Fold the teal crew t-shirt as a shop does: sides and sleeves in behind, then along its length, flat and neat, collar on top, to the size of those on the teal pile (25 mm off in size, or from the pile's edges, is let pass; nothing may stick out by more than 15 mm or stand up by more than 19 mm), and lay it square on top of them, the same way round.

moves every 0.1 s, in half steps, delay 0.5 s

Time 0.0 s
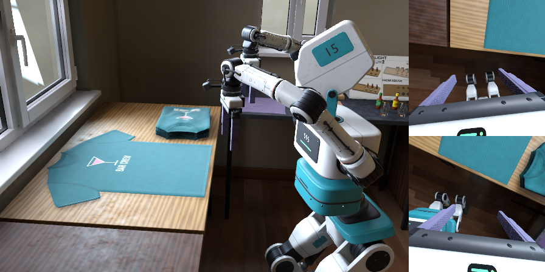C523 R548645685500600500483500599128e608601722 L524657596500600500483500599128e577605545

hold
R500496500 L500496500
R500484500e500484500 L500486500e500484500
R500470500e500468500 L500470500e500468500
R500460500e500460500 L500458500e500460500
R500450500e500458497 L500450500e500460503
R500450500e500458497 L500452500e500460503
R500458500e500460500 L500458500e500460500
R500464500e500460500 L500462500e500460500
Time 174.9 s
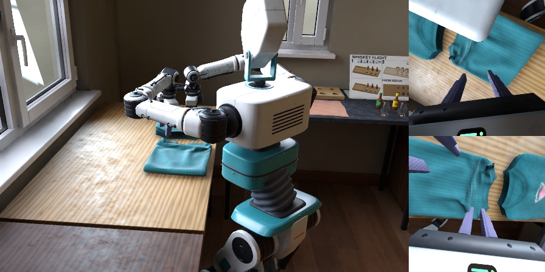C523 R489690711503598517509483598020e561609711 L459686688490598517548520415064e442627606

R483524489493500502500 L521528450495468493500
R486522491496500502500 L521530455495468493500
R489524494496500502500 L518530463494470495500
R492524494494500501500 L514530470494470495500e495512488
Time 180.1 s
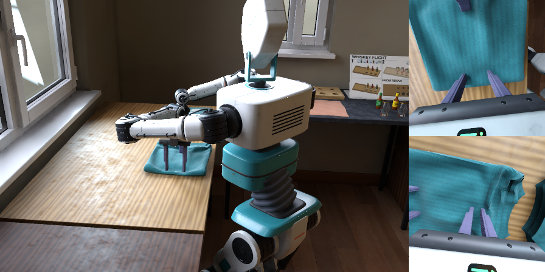C523 R477718703500600499509501600020e549630707 L472719657499600500599501489064e436645591

R498504496500506500500 L487506500501506498500
R498502496500508500500 L481504497500508500500
R497504495500510500500 L477506496499510502500
R497504495500512500500 L475506495499512502500
R497502495500512500500 L474504497500512500500
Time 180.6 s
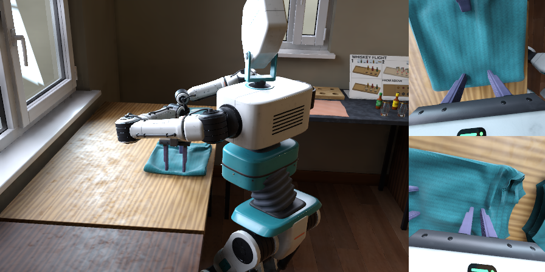C523 R477718703500600499509501600020e549631707 L472719657499600500599501489064e436645591

R495504493500512500500 L471506497500512500500
R495504491500514500500 L468506497499514502500
R496504492498516499500 L468506497499516502500
R495504493498516499500 L470506499500516500500
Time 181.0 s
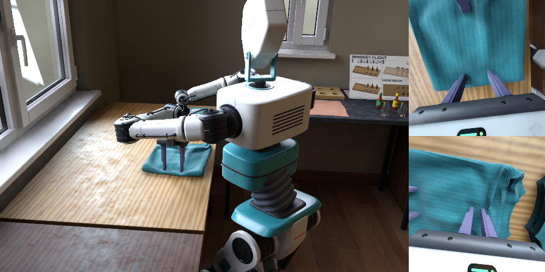C523 R476719702500600500516500599020e549631707 L469719657500600500598500483064e435645589

R495504493500514500500 L469504500500514500500
R496506492500514500500 L469504500499514502500
R496506492500516500500 L470506501499514502500
R496506492500514500500 L472506503500514500500
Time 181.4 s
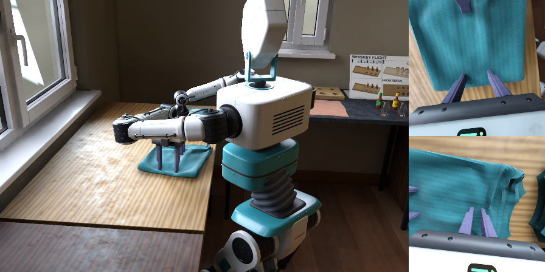C523 R476719700500600500526500597020e548631706 L463719656500600500596500473064e434644587

R498506493500512500500 L473504504500514500500
R497506495498512499500 L475504505499514502500
R497506495498512499500 L476504506499512502500
R498506496500512500500 L479506503500510500500
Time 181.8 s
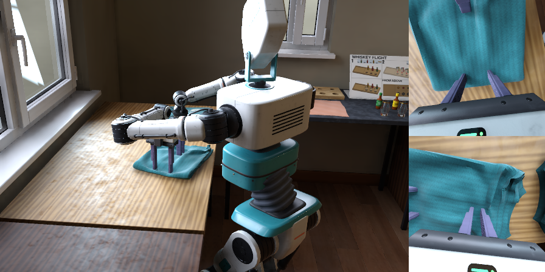C523 R475719699500600500537500593020e547631705 L457719656500600500592500462064e434643585

R500506497500510500500 L482506503500508500500
R500506497500506500500 L486504504500508500500
R498506499498504499500 L489504504
hold
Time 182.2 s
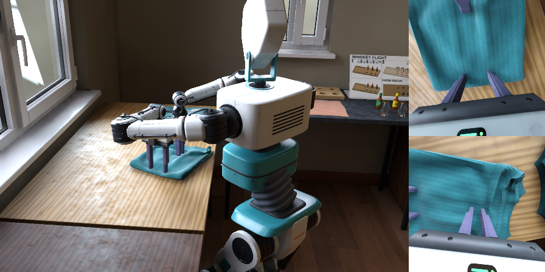C523 R474719698500600500546500589020e546631704 L452719657500600500588500452064e434643585

L497506500
hold
hold
R500508500500502500500 L493506502499504502500
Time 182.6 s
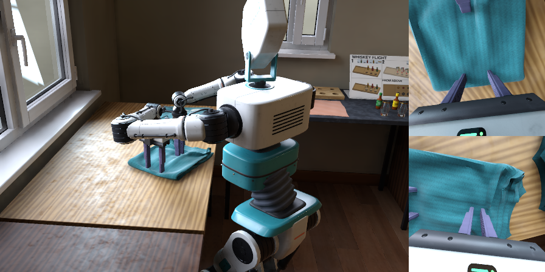C523 R474719697500600500552500585020e546631704 L449719658500600500584500446064e434643585

R500508497500506500500 L489506504499506502500
R500506497500508500500 L485506506500508500500
R500508497500508500500 L484506507500510500500
R500508497500510500500 L484506507500510500500
R500506497498510499500 L484504507500510500500
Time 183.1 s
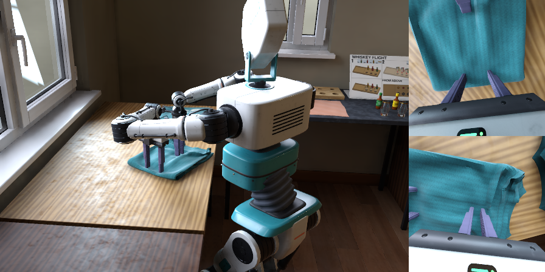C523 R474719697500600500553500585020e545631704 L449719658500600500584500445064e434643585

R500506497498510499500 L482506509500510500500
R500508497500512500500 L482506509500512500500
R501508496500514500500 L482506509500514500500
R501508496498514499500 L483506512499514502500
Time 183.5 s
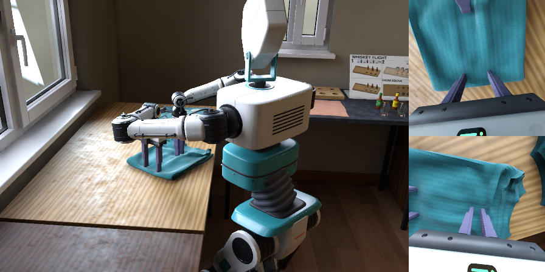C523 R474719697500600500559500581020e545631704 L446719660500600500580500440064e434643586

R501508496498512499500 L481506513499512502500
R502506494500514500500 L481506513500514500500
R502506494500514500500 L484506513500516500500
R504508495498514499500 L484506513500516500500
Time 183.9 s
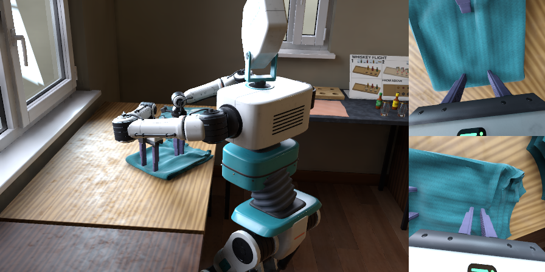C523 R474719696500600500566500575020e545631704 L443719662500600500574500433064e434643587

R504508495498516499500 L484506516500516500500
R505508494500516500500 L484508516500516500500
R506508492500516500500 L487506515502516501500
R508508494498518499500 L489506517502516501500
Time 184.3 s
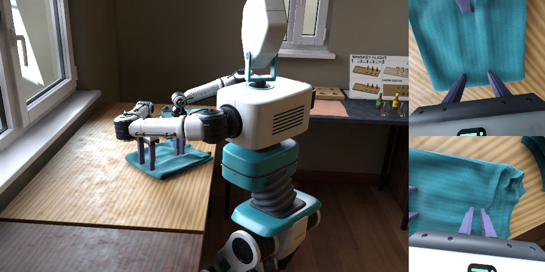C523 R474719695500600500573500568020e545630704 L440719664500600500567500425064e435642590

R508506494498518499500 L489506519500518500500
R508508494498516499500 L491506521500518500500
R509508495498516499500 L492506519500518500500
R511506493498518499500 L495504519500518500500
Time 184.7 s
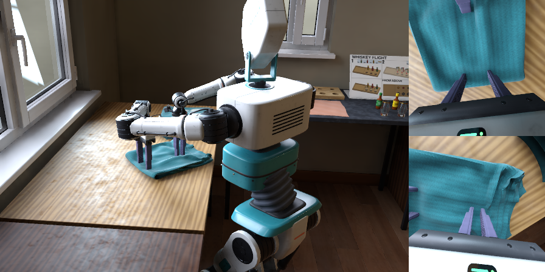C523 R474719694499600500581500559020e546630704 L437719668500600500557500418064e436642593

R512508492500518497500 L495506519500516500500
R509508492500516497500 L496506520500516500500
R509506492498516499500 L497506519500518500500
R512506492498516499500 L499506520500518500500
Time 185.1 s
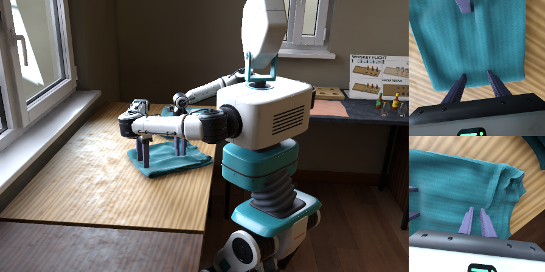C523 R475719693499600500588501548020e546629705 L435719671500600500546500411064e438643597

R511508493498516499500 L499506520500518500500
R509506492498516499500 L502504520500516500500
R511506493498516499500 L502504520500516500500
R511508493498516499500 L502506520500516500500
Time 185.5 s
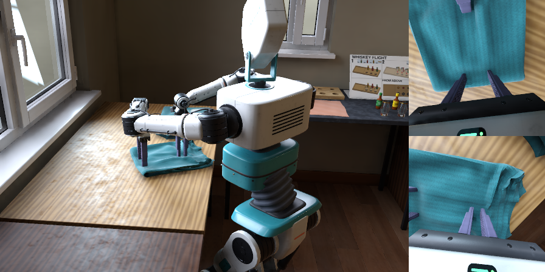C523 R477719691500600500593500536020e547629705 L434719675500600500534500406064e440643601

R511506493500516497500 L503506518500516500500
R509506492500514497500 L503504518500516500500
R509508492498512499500 L503504518500514500500
R509508492498514499500 L506506518500514500500
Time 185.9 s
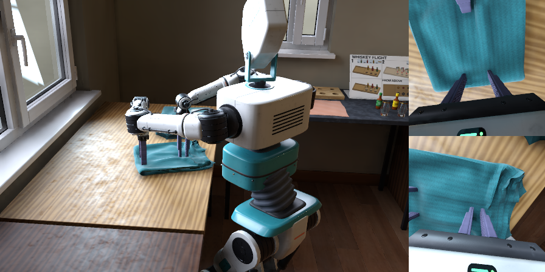C523 R479719690499600500597501524020e548628706 L434719679500600499522499402064e442643605

R509508495498514499500 L504506517500514500500
R508506494500512497500 L504506517500512500500
R508506494500510497500 L504506514500512500500
R508508494498510499500 L505506512500512500500
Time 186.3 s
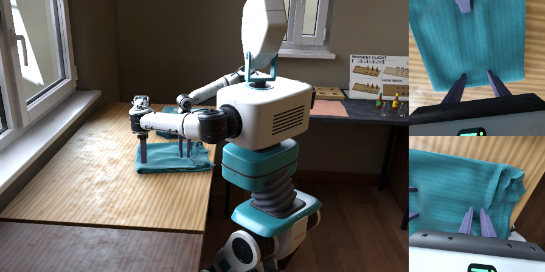C523 R480719688500600500599500512020e549627707 L434719683500600499510499401064e445643609

R507508495498510499500 L505506512500510500500
R507506495498510499500 L505506512500510500500
R507506495498508499500 L505506512500508500500
R505506497500506500500 L504506511500508500500
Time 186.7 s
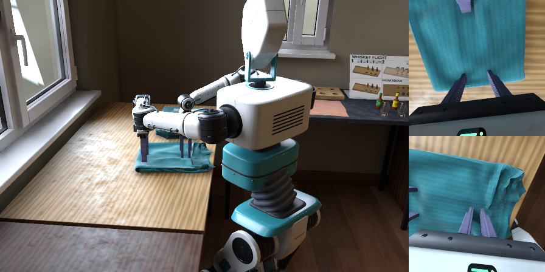C523 R481719687500600500600500502020e549627707 L435719686500600499501499400064e448643613

hold
hold
hold
hold
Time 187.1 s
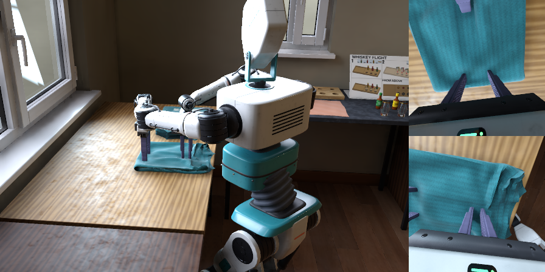C523 R482719686500600500600500495020e550626707 L436719689499600499493499400064e450643616

R503498500 L502498501
R503490500 L502490501
R500478500 L502478501
R500466500 L500466500
R500458500 L500458500
R499454502 L500452500
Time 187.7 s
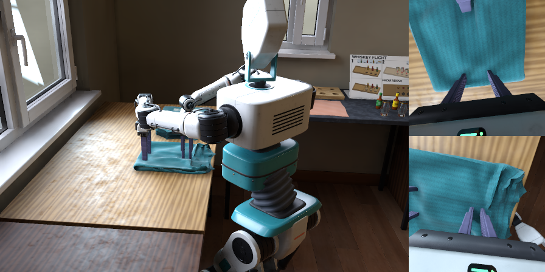C523 R483719686499600500600501493020e550626708 L437719690499600500491500400064e451643617

R500454500 L500452500
R500458500 L498458499
R500476500 L498476499
hold
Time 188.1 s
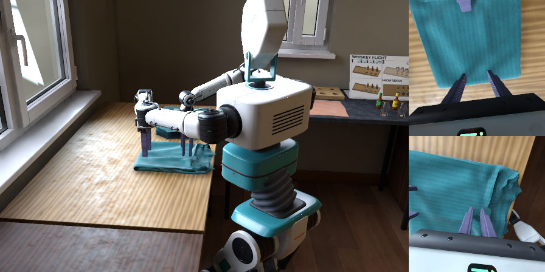C523 R483713686500600500600500493020e551623708 L437713690499600500491499400064e450640617

R500500500
hold
R500500503500500500497 L501500498500498500488
R501500508 L505498491500494500500
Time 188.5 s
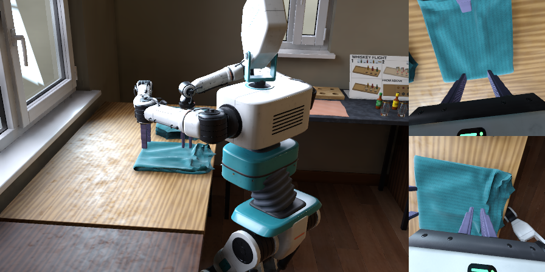C523 R483704686499600500600501493020e552618708 L437703690499600500491500400064e449636616

R501500514500502497493 L508496481500488500476
R502500517 L512496473501482498500
R502500517500500500497 L514496470500480497465e476496467
R502500520 L517496470498478499500
R502498523 L520496470498476499488
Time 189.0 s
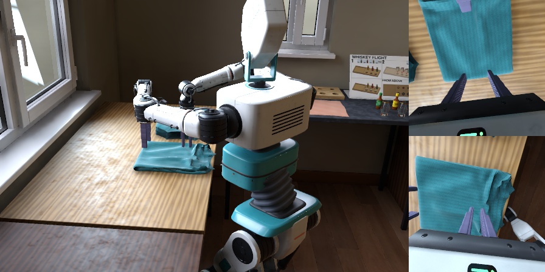C523 R483703686499600500600501493020e553618708 L437703690499600500491499400064e449635616

R504498524 L521498465498476499500
R504500524500500500497 L522498464498474499491
R502500525 L527498465498472499500
R502500525501500498500 L528498466498470499500
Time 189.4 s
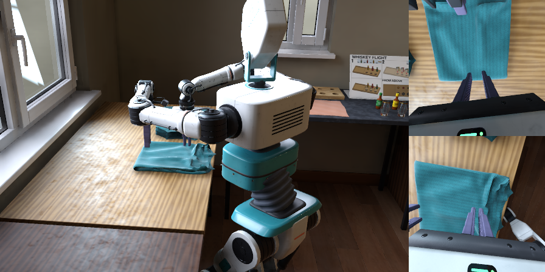C523 R483703689501600500600499492010e553618709 L439702684500600500503500400028e444635609

R502500525 L530498467498468499500
R502500525 L531500469498468499500
R502500525500502500500 L534500471498466499500
R502500525 L536500475500466497500e493498484
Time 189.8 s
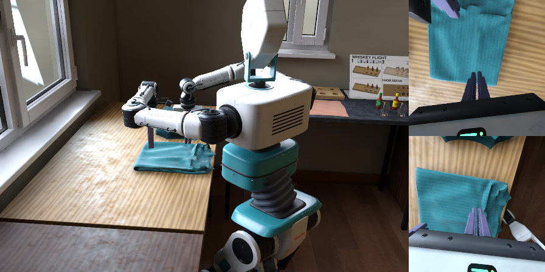C523 R484703694500600499600500492005e555619710 L444702677500600500523500403004e440636602

R502500523 L538500479500466497500
R502502523500500497500 L541502482498466499500
R504506524 L548506483498466499500
R502512523 L550510484498466499500
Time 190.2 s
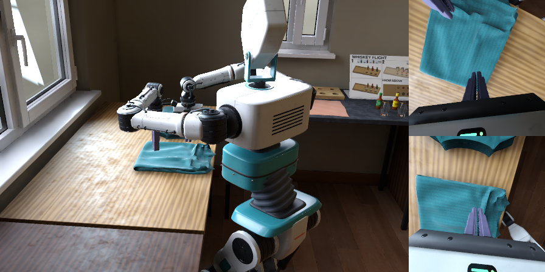C523 R484703700501600500600499492005e556619711 L450701670500600499546499411004e437637596

R502518523 L551512485498466499500
R499522520 L553516487498468499500
R500524513 L547518490498470499500
R499524504 L539518491498470499500
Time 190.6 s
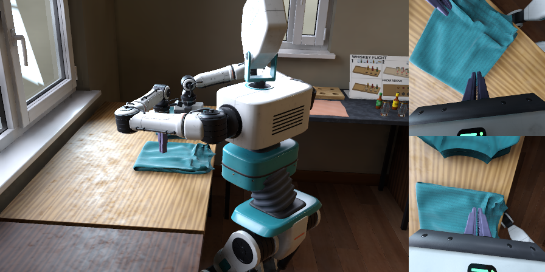C523 R485703706502600499600498491005e557620712 L459701665501600500567499426004e436637594

R499522502501502498500 L529518493500470497500
R500520500 L524520496500472497500
R500520500 L517522498500474500500e505508507
R500520500 L511526499500476500500e503508503
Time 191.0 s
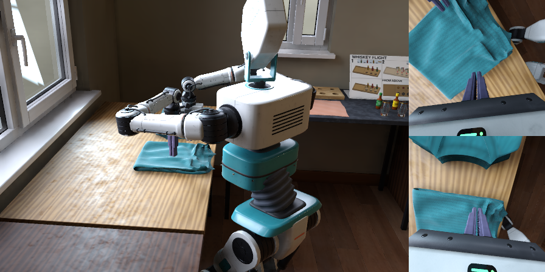C523 R485707710502600499600498491005e557623712 L471704662501600499584498446004e436639595

R500520500 L508528499500478500500
R500518500 L506530499498480499500
R500516500500500500497 L503528500500482500500
R500514500 L501524498501486498500
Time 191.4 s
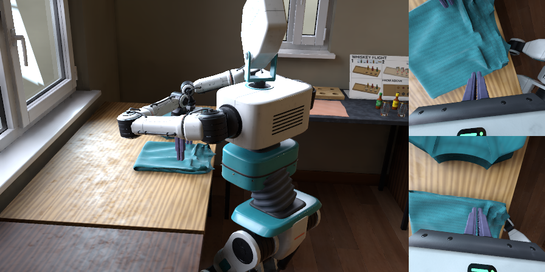C523 R485712711503600500600497491005e556625711 L478708660503600499594497467004e437643596

L501514498501492498500
R500502500500500500507
hold
hold
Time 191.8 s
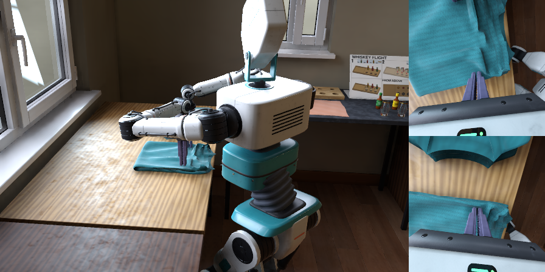C523 R485716711503600500599497490005e555628711 L480714660503600499599497484004e438645597

hold
hold
hold
R500502500 L500502500
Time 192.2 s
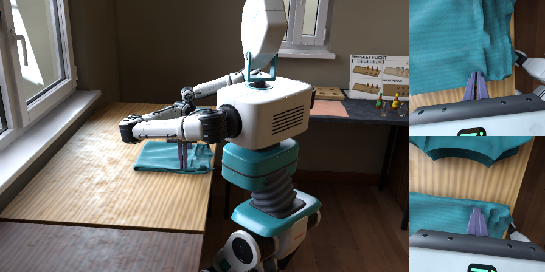C523 R485718711503600500599497490000e555629711 L480718660503600500600497491004e438647596

R500504500 L500504500
R500504500 L500506500
R500504500 L500508500
R500504500 L500508500
R500504500 L500506500
R500506500 L500506500
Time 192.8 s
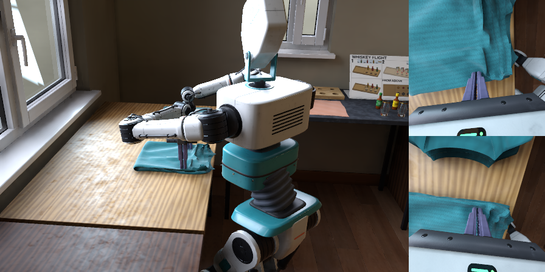C523 R485718711503600500599497490004e555629711 L480718660503600500600497491004e438647596

hold
hold
R500504500 L500506500
R500506500500500500505 L500506500500500500505
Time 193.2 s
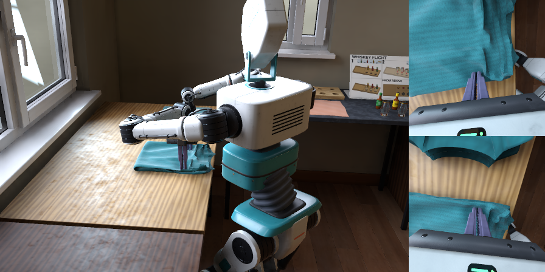C523 R485718711503600500599497490004e555629711 L480719660503600500600497491004e439648596

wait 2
R500506500
R500506500498500499506 L500506500498500499506
R503506500 L503506500
R504506501500500500505 L503506500500500500505
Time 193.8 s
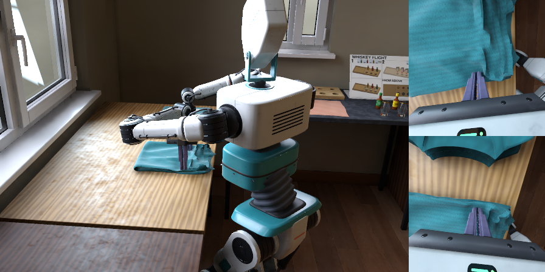C523 R485719711503600500599497490004e555629711 L480719660503600501600497491004e439648596

R504506501 L504506498
R506506499500500500505 L503506500499498502505
R507506501 L504506498
R507508501500500500505 L504506498498500499505
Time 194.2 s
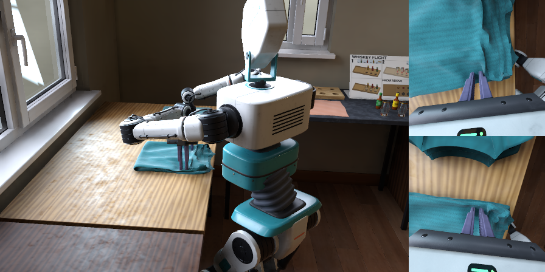C523 R485719711503600499599497490013e555630711 L481719660503600500599497490013e439648596

L504506498
R506506499500500497505 L503508500498500499505
R508506499 L506506499
R507508501500500497505 L504506498500500500505
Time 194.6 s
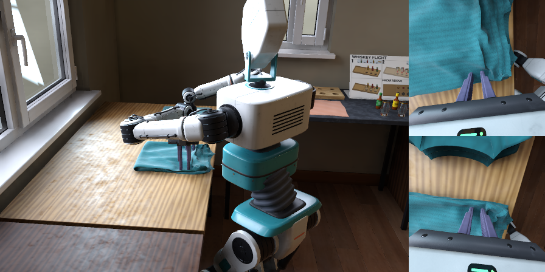C523 R486719711502600500600498490022e556629712 L482719660502600500600498491022e439648597

R507508501 L507508498
R507508501500500500506 L506508499498500499505
R510508500 L506506499
R507508501498500499505 L504506498498500499505
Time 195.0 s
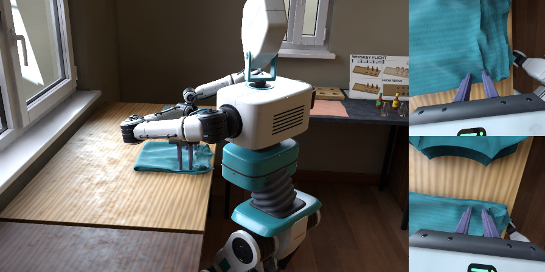C523 R487719711503600500600497491030e557629712 L483719660503600500600497491031e439648597

R507508501500500497500 L507506498
R507508501501500498505 L506506499500500500505
R509506502 L506506499
R507506501500500497505 L504506498498500499505
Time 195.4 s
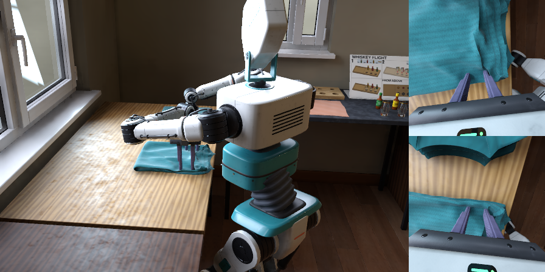C523 R488719711502600500600498490040e558629713 L484719660503600500600497491040e440649598

R507508501 L507506498
R507508501498500499505 L507506498500500497506
R510506500 L507506498
R507506501501500498505 L506506499498500499504
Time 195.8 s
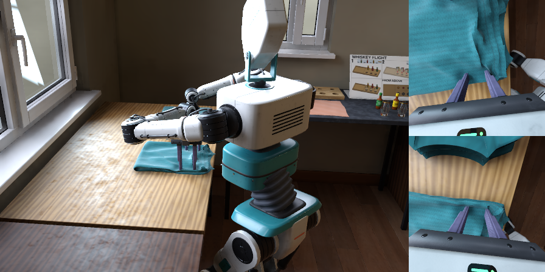C523 R489719710502600500600498490048e559628714 L485719660502600500600498491049e440649598

R507506501 L507506498
R507506501498500499505 L506506499498500499505
R507508501 L506506499
R507508501500500497505 L506506499500500500505
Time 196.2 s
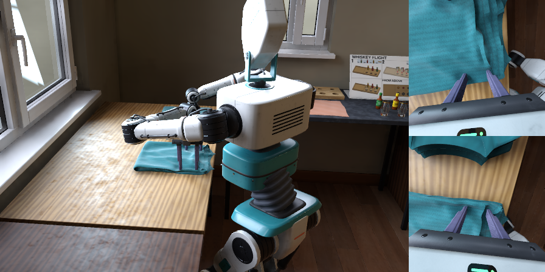C523 R490719710502600499600498490058e560628714 L486719659503600501600497491058e440649598

R510506500 L507506498
R507506501501500498504 L506506499498502499505
R508506499 L507506498
R508506499500500497505 L506506499500500497505
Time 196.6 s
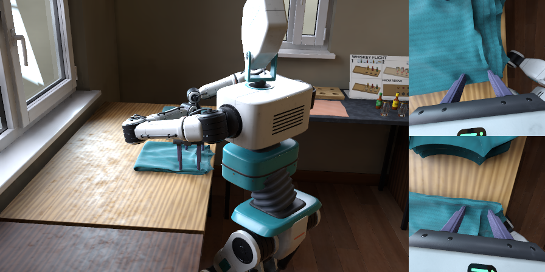C523 R491719710502600499600498491067e561628715 L487719659503600500600497491067e440649599

R509506502 L507506498
R507506501498500499505 L506506499498500499504
R508508499 L507506498498500499500
R507508501500500497504 L506506499500500497505
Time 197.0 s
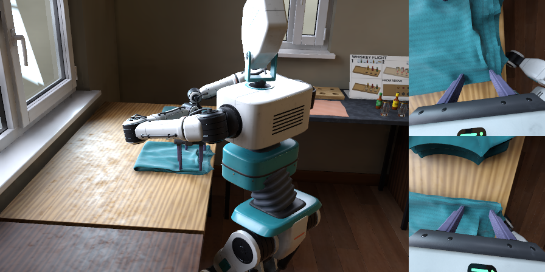C523 R492719710502600500600498491076e562628715 L488719659502600500600498491076e441649600

R510506500 L507506498500500497500
R510506500500500497505 L506506499498500499505
L508506499
R507506501500502497505 L506504499500500497504
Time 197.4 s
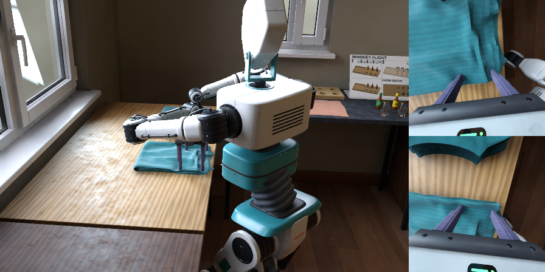C523 R494719710502600500600498491085e563627716 L489719659502600500600498491085e441649600

R510506500 L507506498
R510508500500500497504 L506506499500500497505
L507506498
R507506501500500497505 L506506499500500497504
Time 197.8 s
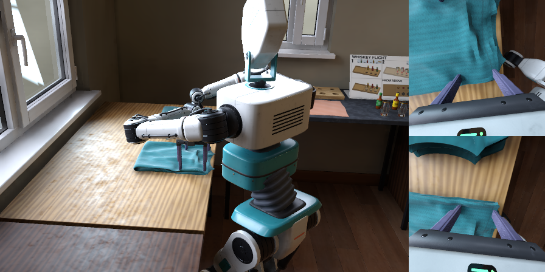C523 R495719710502600500600498491094e564627716 L490719659502600500600498491095e441650601

R510506500 L508506499
R510506500500500497504 L507506498498500499505
R510508500 L507506498
R507508501 L506506499
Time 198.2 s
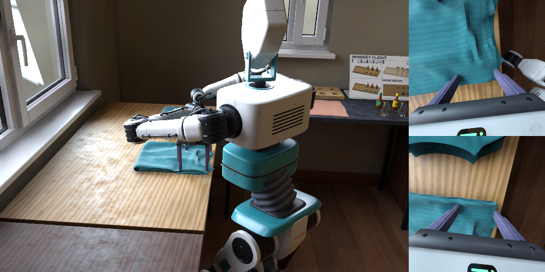C523 R496719710502600500600498490103e565627717 L491719659502600500600498491104e442650601

R510506500 L507506498498500496497
L507506498
R507508501 L507506498498500496509
hold
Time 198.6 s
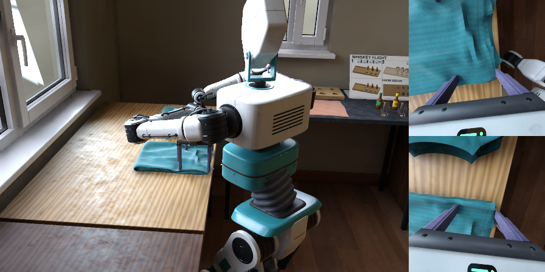C523 R497719710501600500600499490112e566627717 L492719659501600500600499491113e442650602

hold
hold
hold
hold
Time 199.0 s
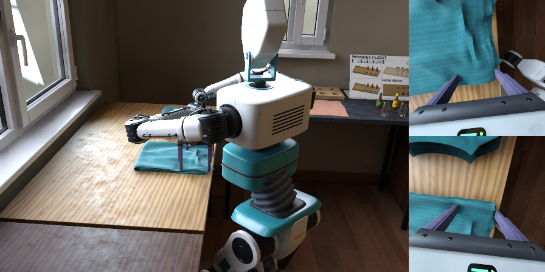C523 R497719710501600500600499490112e567627718 L493719659501600500600499491110e442650602

R507508501 L504506498
R511508499 L508506499
R516508500 L511506499
R518508500 L515506497
R521508499 L517506496
R523506498 L518506497
R524506499 L520506498
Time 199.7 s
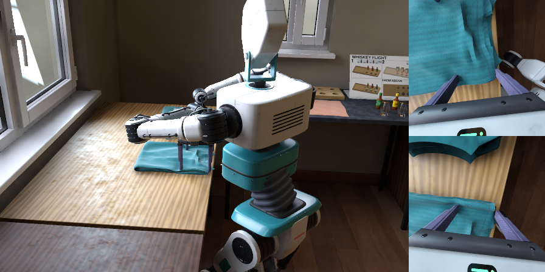C523 R498719710501600500600499490112e567627718 L493719659501600500600499491112e443650602

R524508499 L520504498
R524508499 L521504497
R524506499 L521506497
R524506499 L520506498
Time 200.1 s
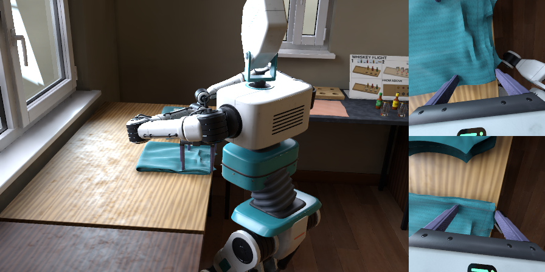C523 R500719709501600500600499490112e570626718 L496719659501600500600499491112e443650604

R525506498 L520504498
R524508499 L521504497
R524508499 L518506497
R524506499 L517506498
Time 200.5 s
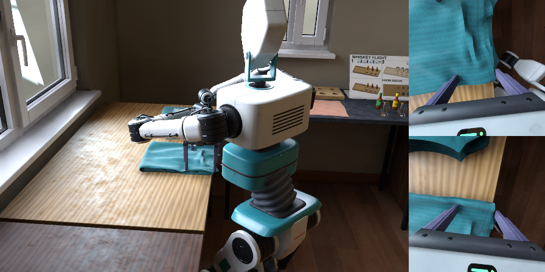C523 R504719709501600500600499490112e573626720 L499719658501600500600499491112e445651605

R521508499 L518504497
R518508500 L515504497
R517508498 L513504497
R514508499 L510504498
